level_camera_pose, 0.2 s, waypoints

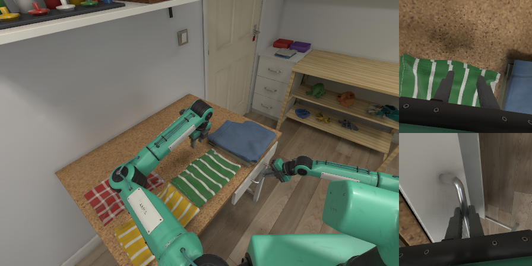R 308 861 636, -64 69 33, 53 71 -46, 12. L -42 648 667, -15 98 14, 70 1 71, 41. Base. Camera 1555, -3 66 75, 100 4 0
R577715409436569533553571454012 L489662417485598514570501571041 B500500500

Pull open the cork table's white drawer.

R580716406436569533552571453006
